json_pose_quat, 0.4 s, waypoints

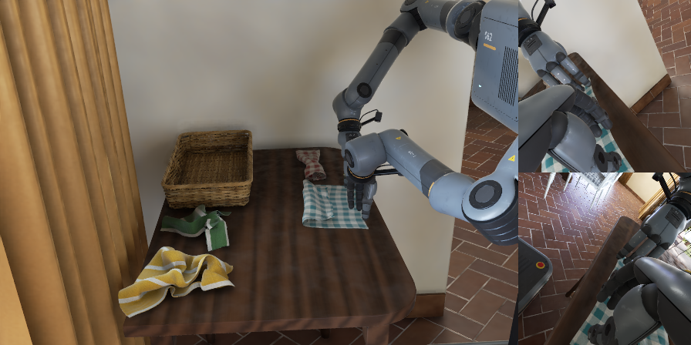R 362 -256 36, 1 1 -100, 4 100 1, 32, tips 17 23 124, 26 71 125, 6 71 125, -15 71 121. L 377 -85 34, 0 -1 -100, 14 99 -1, 31, tips 17 -23 124, 26 -71 125, 6 -71 124, -15 -71 121. Base. Camera 647 1064 648, -1 -92 -40, -100 3 -4
{"right": {"position": [0.362, -0.256, 0.036], "rotation": [0.005, 0.021, 1.000, 0.004], "gripper": 0.032, "thumb": [0.017, 0.023, 0.124], "index": [0.026, 0.071, 0.125], "middle": [0.006, 0.071, 0.125], "ring": [-0.015, 0.071, 0.121]}, "left": {"position": [0.377, -0.085, 0.034], "rotation": [0.003, 0.072, 0.997, -0.005], "gripper": 0.031, "thumb": [0.017, -0.023, 0.124], "index": [0.026, -0.071, 0.125], "middle": [0.006, -0.071, 0.124], "ring": [-0.015, -0.071, 0.121]}, "base": [0.000, 0.000, 0.000]}

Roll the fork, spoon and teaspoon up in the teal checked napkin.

{"right": {"position": [0.360, -0.257, 0.017], "rotation": [0.003, 0.021, 1.000, 0.003]}, "left": {"position": [0.379, -0.086, 0.015], "rotation": [-0.001, 0.072, 0.997, -0.004]}}
